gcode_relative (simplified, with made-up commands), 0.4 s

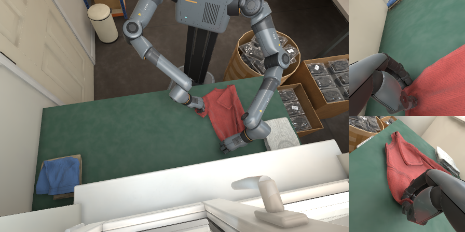R 474 115 15, -1 2 -100, -33 94 2, 0, tips 18 46 118, 25 60 122, 6 61 122, -14 63 121. L 637 339 18, 0 1 -100, -69 72 1, 23, tips 17 -24 124, 25 -63 124, 6 -64 124, -14 -62 121. Base. Camera 940 133 974, -36 -11 -93, -33 95 1

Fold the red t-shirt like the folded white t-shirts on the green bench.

T1 G91 G1 X-0.5 Y-0.2 Z-1.6
T1 M100 (thumb) -2.3 -13.8 8.8
T1 M100 (index) 0.8 5.5 3.0
T1 M100 (middle) 0.0 -0.1 1.2
T1 M100 (ring) 0.5 -4.1 0.0
T2 G91 G1 X0.2 Y0.4 Z-0.5 A0.0 B0.0 C0.0 S0.0
T2 M100 (thumb) 0.7 -8.2 -2.3
T2 M100 (index) -0.3 6.4 -0.8
T2 M100 (middle) 0.0 5.0 -1.2
T2 M100 (ring) -0.4 2.7 0.1
M100 (base) 0.1 0.0 -0.1
